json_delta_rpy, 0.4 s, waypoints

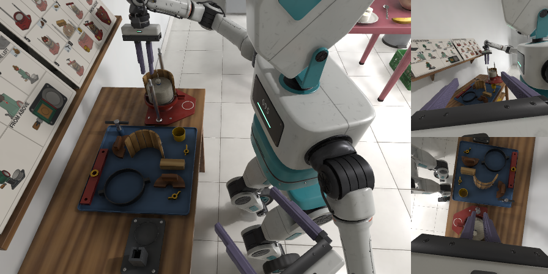R 458 -404 286, 7 22 -97, 96 -28 0, 22. L 290 280 416, 35 -93 -7, -94 -35 -3, 128. Base. Camera 410 475 918, -12 -62 -78, -98 22 -2

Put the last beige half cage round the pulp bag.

{"right": {"position": {"x": 17.9, "y": 55.3, "z": -16.8}, "rotation": {"roll": -5.1, "pitch": 1.3, "yaw": 34.7}}, "left": {"position": {"x": 0.0, "y": 0.1, "z": -0.1}, "rotation": {"roll": 0.0, "pitch": 0.0, "yaw": 0.1}}, "base": {"forward": 0.1, "left": 0.0, "turn_left": 0.0}}
